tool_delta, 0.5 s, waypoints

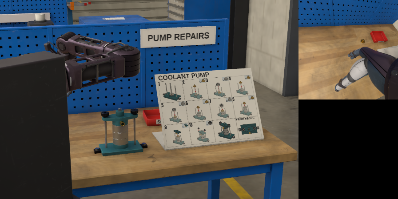R -332 469 1624, -45 87 -20, 40 39 83, 81, tips 13 -11 103, 20 89 104, 5 90 105, -8 34 56, -18 33 50. Base. Camera 712, 0 30 96, 100 0 0

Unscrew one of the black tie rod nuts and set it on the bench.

R386544390450476541500t500500500r500499501l500500500 B500500500
